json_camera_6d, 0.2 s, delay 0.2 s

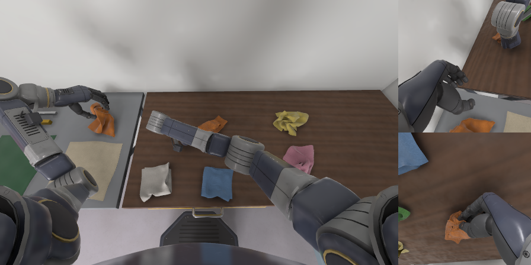R 11 9 737, 85 -19 49, -28 62 73, 0, tips 13 42 124, 22 53 126, 4 55 125, -12 47 122, -28 49 109. L -371 -79 605, 19 39 90, -75 65 -12, 40, tips 15 -19 125, 21 -74 126, 4 -75 125, -12 -75 122, -28 -77 109. Base. Head 0 57. Camera 1470, 0 -54 -84
{"right": {"position": [0.011, 0.009, 0.737], "rotation": [0.442, 0.758, -0.479, -0.279, 0.624, 0.730], "gripper": 0.000, "thumb": [0.013, 0.042, 0.124], "index": [0.022, 0.053, 0.126], "middle": [0.004, 0.055, 0.125], "ring": [-0.012, 0.047, 0.122], "little": [-0.028, 0.049, 0.109]}, "left": {"position": [-0.371, -0.079, 0.605], "rotation": [0.628, 0.654, -0.422, -0.754, 0.646, -0.121], "gripper": 0.040, "thumb": [0.015, -0.019, 0.125], "index": [0.021, -0.074, 0.126], "middle": [0.004, -0.075, 0.125], "ring": [-0.012, -0.075, 0.122], "little": [-0.028, -0.077, 0.109]}, "base": [0.000, 0.000, 0.000], "head": [-0.001, 1.001]}

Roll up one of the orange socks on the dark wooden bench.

{"right": {"position": [0.002, 0.014, 0.736], "rotation": [0.427, 0.763, -0.485, -0.312, 0.628, 0.713], "gripper": 0.000, "thumb": [0.020, 0.080, 0.102], "index": [0.018, 0.027, 0.114], "middle": [0.004, 0.043, 0.119], "ring": [-0.012, 0.048, 0.121], "little": [-0.028, 0.049, 0.109]}, "left": {"position": [-0.371, -0.079, 0.605], "rotation": [0.628, 0.654, -0.422, -0.754, 0.645, -0.121], "gripper": 0.039, "thumb": [0.015, -0.019, 0.125], "index": [0.021, -0.074, 0.126], "middle": [0.004, -0.075, 0.125], "ring": [-0.012, -0.076, 0.122], "little": [-0.028, -0.078, 0.109]}, "base": [0.000, 0.000, 0.000], "head": [-0.001, 1.001]}
